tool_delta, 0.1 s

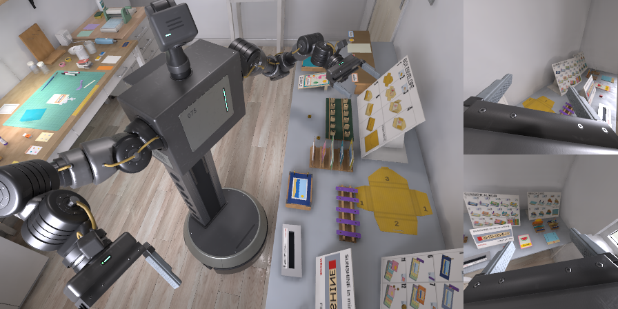R -185 459 53, 66 50 -56, -41 -39 -82, 110. L 382 613 740, 49 9 -87, -86 21 -46, 110. Base. Camera 1018, -9 79 61, 99 12 0

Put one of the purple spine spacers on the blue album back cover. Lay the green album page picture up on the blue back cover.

R500500500 L500500500 B500500563
